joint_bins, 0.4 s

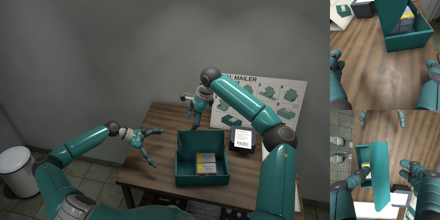R joints 113 36 -63 69 100 -92 46, 559 16 1075, 4 25 -97, 97 22 10, 60, tips 0 -39 145, 12 38 147, -12 38 146. L joints 55 68 -41 94 119 -51 18, 535 169 893, 19 -80 -57, -98 -11 -17, 126, tips 0 91 136, 12 -89 137, -12 -88 137. Torso joints 443. Base. Camera -189 -107 1791, 72 23 -65, 26 -96 -6

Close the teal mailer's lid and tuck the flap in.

128 128 128 128 128 128 127 122 128 128 128 128 128 128 128 128 128 96 133 141 148 145 146 127 255 128 128 128 128 128 128 128 128 128 128 128 128 128
